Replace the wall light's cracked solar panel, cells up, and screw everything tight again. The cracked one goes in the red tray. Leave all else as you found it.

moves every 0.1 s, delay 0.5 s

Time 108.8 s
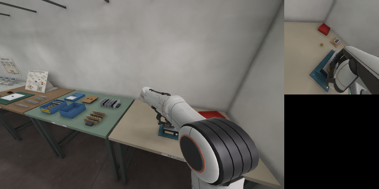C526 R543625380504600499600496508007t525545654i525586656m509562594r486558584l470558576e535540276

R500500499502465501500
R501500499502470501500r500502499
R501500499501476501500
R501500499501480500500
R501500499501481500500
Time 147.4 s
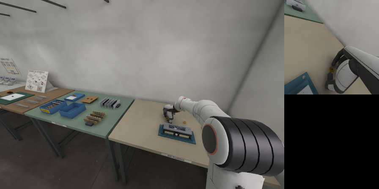C526 R553641414500600504482496598018t524538655i524595657m509562604r486556590l470556582e548543285

R500494499
R500489499
R500481499
R501476499
R500469499
R500464499
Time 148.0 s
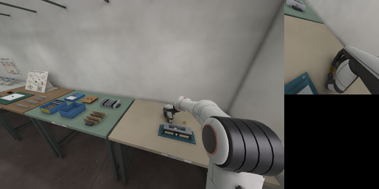C526 R553641414500600504482496598018t524539655i524595657m509562605r486557593l469556585e548543285

R500465499
R501469499
R501474500
R500480500
R500489499
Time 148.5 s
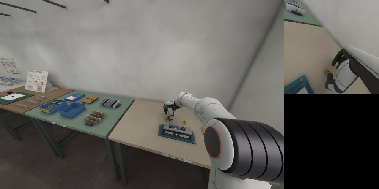C526 R553628414500600505482495598018t524539655i524595657m509562605r486557593l469556585e547541281

hold
hold
hold
Rt500499501i500501502m500500501
Rt500492509i499511512m499502509
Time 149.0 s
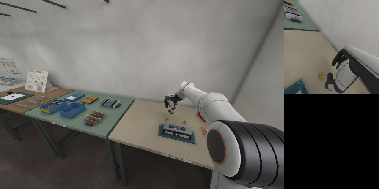C526 R553615414500600504482496598018t524539655i524595657m509562605r486557593l469556585e547541279

Rt499474520i501531521m498515544
Rt500461520i506545517m498556567
Rt498457510i506536507m500575557
Rt498471501i506517500m502564527
Ri505506499m502538504
Rt499494499i504505499m501517500
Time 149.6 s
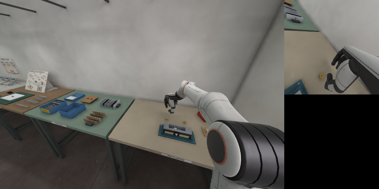C526 R554615414500600504482496598048t524522670i524618675m507567635r486557593l469556585e547541279

hold
hold
R502498491500502500500t500508501i500493501m500495500
R503497483500504500500t500512501i500487501m500489500
R504497475500507500500t500513501i500485501m500487500
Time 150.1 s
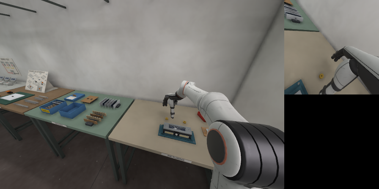C526 R554615414500600504482496598136t522485675i533646677m509647678r486557593l469556585e547541279

R505499471499508500500t500513500i500488500m500487500
R505499470499509499500t500513500i500488500m500487500
R505499470499511499500t500513500i500488500m500488500
R505499469499512500500t500514500i500488500m500488500
R506499468499512500500t500512500i500489500m500488500
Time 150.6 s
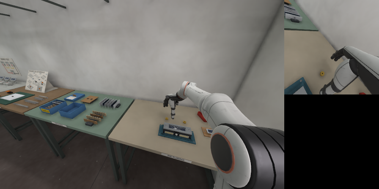C526 R555614408500600504488496599120t522496676i533636678m509639678r486557593l469556585e546539272

R506499469498511500500t500503500i500495500m500490500
R505499470498511499500t500503500i500496500m500495500
R506500469498510499500t499500500i500499500m501500500
R505500471498508500500t500505500i500497500m500499500r500500498l501500498
R504502478498506500500t500499500i501500500m500500501r500500501l501500500
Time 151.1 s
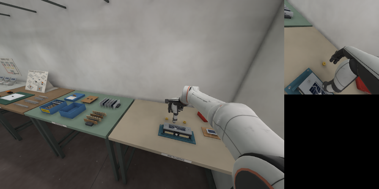C526 R558614391500600504509496599081t522516677i533617678m509619678r486557593l469556585e542536255

R503504486499504499500t500503500i500498500m500497500r499500500l501500500
R501503493t500501500i500501500m500499500r500500501
Rt500501500i499500500
Ri500501500
hold
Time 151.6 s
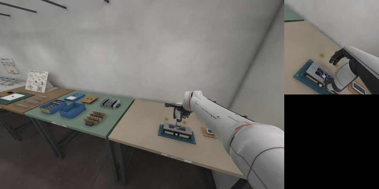C526 R560615376501600503526497597073t521519677i533613678m509614678r486557592l470556584e540537241

hold
R501506500t500502500i500499500m500499500
R501512499t500507500i500497500m500497500r500500498l500500499
R501515499t500502500i500499500m500499500r499500500l500499500
R500516499t500507499i500496499m500496499r500501498l500500498
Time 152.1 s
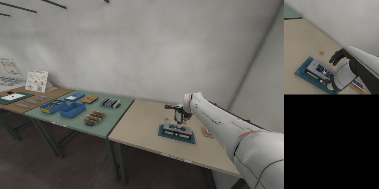C526 R561616375502600502527498596072t521520677i533613678m509613678r486557593l470556584e540537240

R500513500t500498500i500499500m500501500r500500501l500500501
R500509500m500501500
R500504499m500501501r500500502
R500501499t500498500i500501500
hold
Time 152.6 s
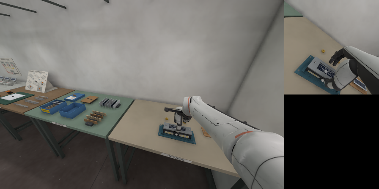C526 R561622375502600502527498596065t521524676i533611678m509611678r486557593l470555584e540537241

Rt500503500i500497500m500497500
Rt500505500i500495500m500494500
hold
Rt500504500i500495500m500494500
Rt500504500i500495500m500499500
Rt500499500i500499500
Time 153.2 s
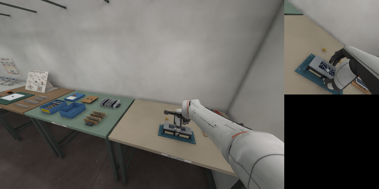C526 R561625375502600502527498596067t521522676i533611678m509610678r486557594l470556585e540537242

Rt500505500i500498500m500497499r500500499l500500499
Rt501510498i500496499m500493498r500500496l501500496
Rt501515498i499493499m500491498
Rr500500496l501501496
Rt501515498i499492499m500491498r500500496l501501496
Rr500500496
Rr500501496l500501497
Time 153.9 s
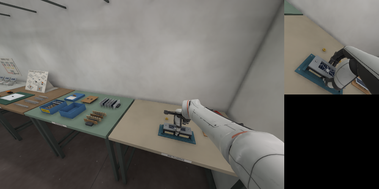C526 R561624375502600502527498596056t521527677i534605678m509605678r486557592l470556583e540537242

Rr500501496l500501497
R500496500
R501493500m499491498r499501496l500501497
R501490499
R500489499
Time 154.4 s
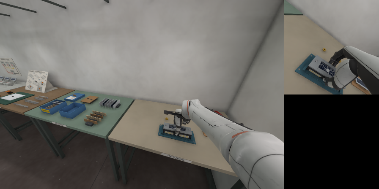C526 R561624375502600502527498596055t521528677i533604678m509604678r486557586l470557577e540537242

R500488499499500500500r500502498l500501498
R500489500
R500493500
hold
hold
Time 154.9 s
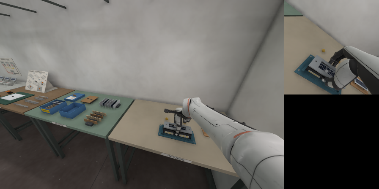C526 R561621375502600502527498596055t521528677i533604678m509604678r486558581l469559574e540537241

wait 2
R502494504
R504489510
R507491520
R509497530
R511500536
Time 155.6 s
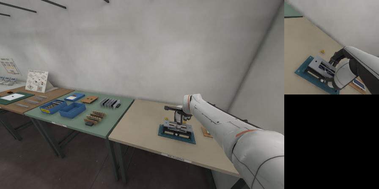C526 R561618375502600501527499596055t521527677i533604678m509604678r486560580l469559572e540537241

R512500538
R512502538
R511507536
R509516532
R508524526502500500500
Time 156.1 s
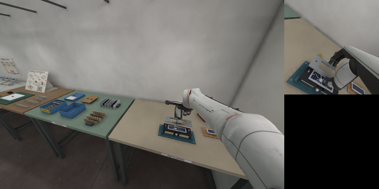C526 R564615387502600500527499596055t521527677i533604678m509604678r486560580l469559572e542536254

R505529517
R503529508
R501524502
R500516499
R500508499
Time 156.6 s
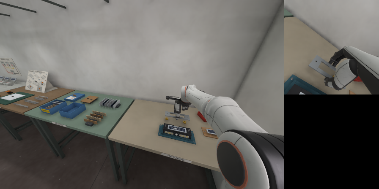C526 R570622406501600500527500596055t521527677i533604678m509604678r486560580l469559572e546539273

R500503499
hold
hold
hold
R500499499
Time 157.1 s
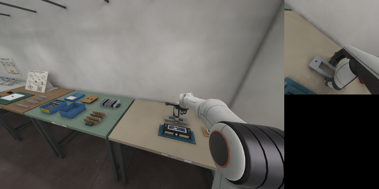C526 R570633408501600501527499596055t521527677i533604678m509604678r486560580l469559572e547540278

Rt500512498i500495499m500494498r499501500
Rt500504500i500498500m500498500r500501500
Rt500499500i500501500m500501500r500499500
Rt500499500i500501500m500501500r500499500
Rt500499500i500502500m500502500
Rt500498500i500503500m500502500
Rt500495500i500505500m500506500r500500502l500499502
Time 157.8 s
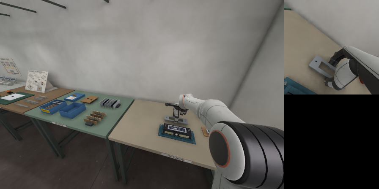C526 R570634408501600501527498596055t521527677i534604678m509604678r486560580l469560572e547540278

Ri500505500r500497504
Rt500498500r500498508l501497507
Rl501498504
Rr500500505l501498508
R500495499r500500503
R500491499r500500503l501499506
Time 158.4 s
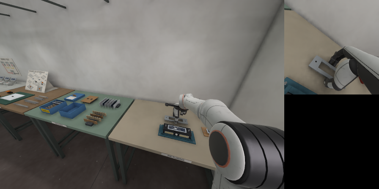C526 R570634408501600501527498596067t521522677i534610678m509610679r486559582l469559574e547540278

R500486499r500500503
R500482499r500500503
R501477499r500500503
R500475499
R500475499
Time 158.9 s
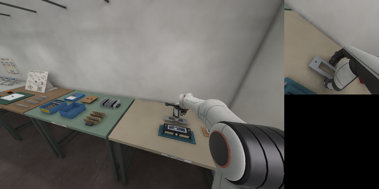C526 R570632408501600501527498596068t521521677i534611678m509611679r486557590l470556583e547540277

R500478499
R501482499
R500486499
R500492499
hold
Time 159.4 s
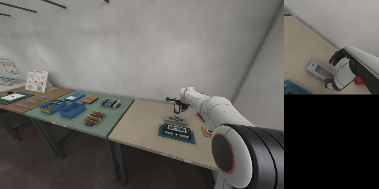C526 R570621408501600501527498596068t521521677i534611678m509611679r486557594l470555585e546540275

hold
hold
Rm500500499
Rt500496500i499506501m500493497
Rt500485501i496518502m498471482
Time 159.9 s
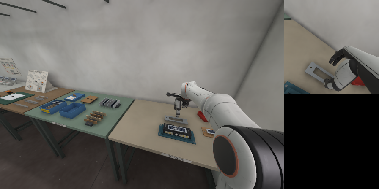C526 R571615408501600501527498596068t521521677i534611678m509611679r486557594l470555585e546539274

Rt500472501i493525501m498459460
Rt500469498i492528497m500460440
Rt501478497i492520496m501480449
Rt500490497i497511497
Rt500496499i497503499m501499489
Rm500500496
Ri498500500m500500498
R500499498t500504501i499498501
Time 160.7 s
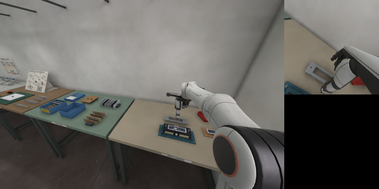C526 R571615408501600501527498596090t521491677i526642678m507564625r486557594l470555585e546539274

R498498491t500510502i500492502
R495497482t500511501i500489501
R493497474t500513500i500488501
R492498469t500510500i500488500
R491499467500500500500t500511500i500488500
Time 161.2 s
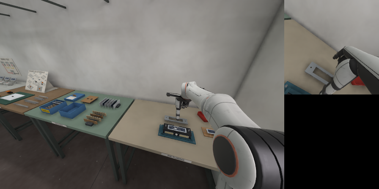C526 R570615408501600501527498596099t521484675i521648676m508562606r486557594l470555585e546539274

R491499467t500512500i500488500
R491499467500500500500t500511500i500488500
R491499467t500510500i500488500
R491500467t500510500i500488500
R492502470t500509500i500488500
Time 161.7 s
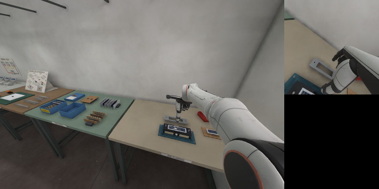C526 R567614394502600502527497596070t522504677i522628678m508562606r486557594l470555585e543537260

R495508479t500509500i500495500
R497512489t500509500i500495500
R499509497t500500499
R500502500t500504499i500490499m500500497r500500497l500501498
Rt500502500i500498500m501500500r499500500l500501500
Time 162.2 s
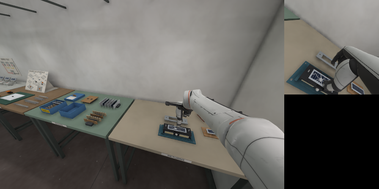C526 R562615379502600503527496596046t522519677i522611678m508562606r486557594l470555585e540537242

Rt500506500i500496500m500500499r500500499l500500499
Rt500500501i500503500m500500502r500500502l500500501
Rt500501500r500500501
R500500499t500499500
hold
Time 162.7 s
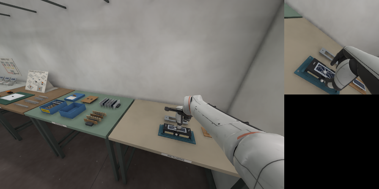C526 R561618375502600503527497596034t522526676i522602678m509562604r486557592l470556584e540537240

Rt500501500i500499500
R501504500t500504500i500497500m500500499r500500499l501500499
R500510499t500501500i500499500m499500500r501500500l501500500
R500514499500501500500t500503500i500498500m500500499r500500499
R500514499t499499500i499500500m500500501r500500501
R500512500t500499500
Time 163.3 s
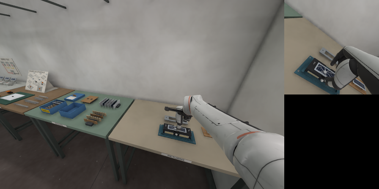C526 R561618374502600502527497596032t521529677i522604678m509562606r486557594l469556585e540537240

R500508500
Rt500499500
hold
hold
Rt500505500i500496500
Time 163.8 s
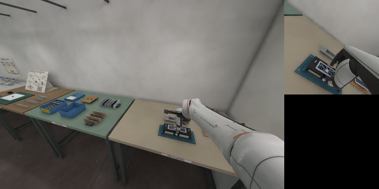C526 R561625374502600502528498596029t521532677i522602678m509562605r486557594l470556585e540537242

hold
Ri500496500
Rt500504500i500496500
Rt500504500i500496500
Ri500496500
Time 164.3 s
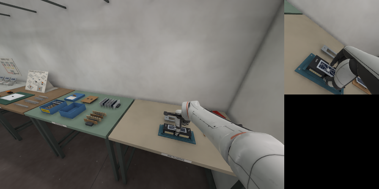C526 R561626374502600502528497596029t521531677i521602678m509561606r486557594l470556585e540537242

Rt500499500i500499500
Rt500503499i500496499m500500499r500500499l500500499
Rt500507498i500492498m500500496r500500496l500500496
Rt501510498i501491498m500499495l501500496
Rm500500495r500500496l501501496
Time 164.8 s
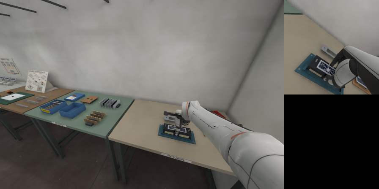C526 R561626374502600502528497596021t522537677i522597678m509561606r486557594l470556585e540537242

Ri501491498m500500495r500500496l501501496
Rm500500495r500500496
Rm500500496r500501496l500501497
Rm500500496r500501496l500501497
R501498499m500500496r500501496l500501497
R501496499m500500496r499501496l500501497
R500492500
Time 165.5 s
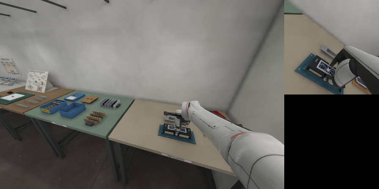C526 R561626374502600502528497596019t522538676i522596678m509561597r486557587l470557578e540537242

R500490500t500509498m500501497r499502498l500501498
R500489499
R501489499m500502498r500502498
R500491500
hold
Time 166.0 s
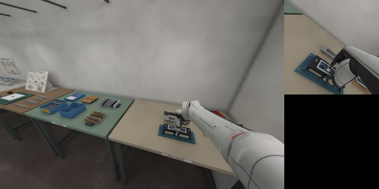C526 R561625374502600502528497596019t522538676i522596678m509561592r486558582l469559574e540537241

hold
hold
hold
hold
R502491500
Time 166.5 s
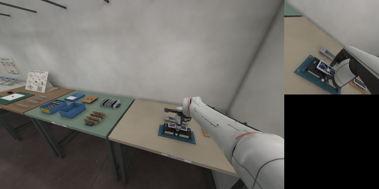C526 R561620374502600502528497596020t521538676i521596678m509563589r486560580l469559572e540537240

R505482501
R514476506501499500500
R525477511
R537485517500498499500
R544494521501496498500
R547499523502495498500
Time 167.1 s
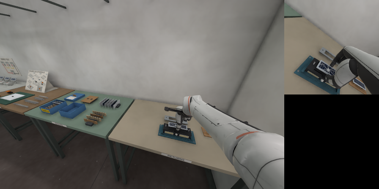C526 R562616375502600503528497596020t521538676i521596678m509564589r486560580l469559572e540537240

R547499522502494498500
R548500522502494497500
R547500521503493496500
R546500521503493496500
R546499521503493497500
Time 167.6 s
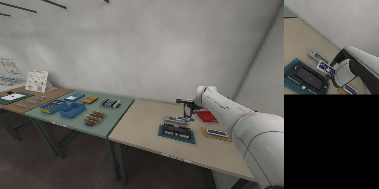C526 R581610384503600504522496597020t521538676i521596678m509564589r486560580l469559572e542536253

R547499522503493497500
R546500521503493496500
R546500521503493496500
R546499521503494497500
R547499522503494498500
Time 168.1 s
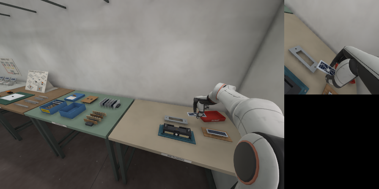C526 R607610397507599507508492599020t521538676i521596678m509564589r486560580l469559572e553539271

R546500522503495498500
R545505521502497498500
R542511520502498498500
R531521515
R520526509
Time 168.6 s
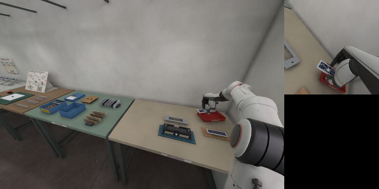C526 R635610411511599512493489599020t521538676i521596678m509564589r486560580l469559572e570549288

R510524505
R502517502
R499508500
hold
hold
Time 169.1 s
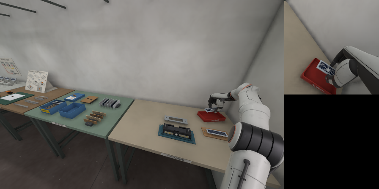C526 R652618419512598513490488599020t521538676i521596678m509564589r486560580l469559572e585565301

hold
hold
hold
hold
R498498499
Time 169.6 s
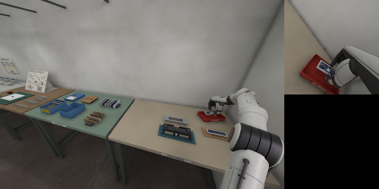C526 R653623420512598514490487599020t521538676i521596678m509564589r486560580l469559572e585566301

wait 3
R498505499497501500500
R498512498494501499500
R498518500493501499500
R499519500494501499500
R499516500
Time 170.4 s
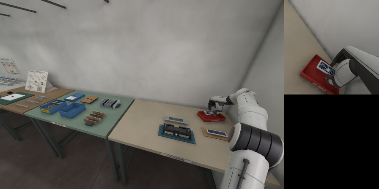C526 R652623419512598514490487599020t521538676i521596678m509564589r486560580l469559572e585565301

R499511499499500500500
hold
R499500499
hold
hold
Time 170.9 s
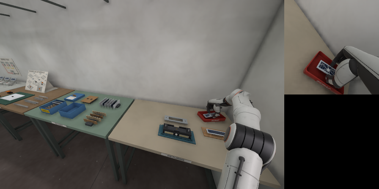C526 R652633419513599504492497600020t521538676i521596678m509564589r486560580l469559572e585569304

Rt501507499i501494499
Rt500502500i500498500
Rt500499500i500501500
Rt500499500i500501500
Rt500498500i500502500
hold
Rt500498500m500499503r500499502l500499502
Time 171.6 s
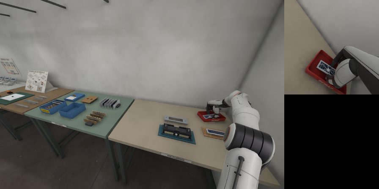C526 R652633419513599504492497600021t521538677i521597678m509564589r486560580l469559572e585569304

Rt500498500m500499505l501498503
Rm500499505r500499502
Rr500499503l501500502
Rl500500501
Rl500500501
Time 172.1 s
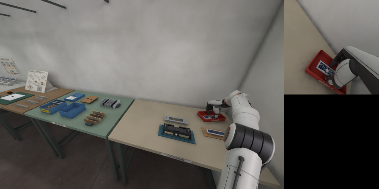C526 R652633419513599504492497600024t521536677i521599678m509563589r486560580l469559573e585569304

Rt500498500
R500498499
R500490499i500500499
R499479499t500496500i500502500
R498467497504501497500t500495500i500504500m500500503r500500503l500500502
R497460495508501495500m500499508l500500504
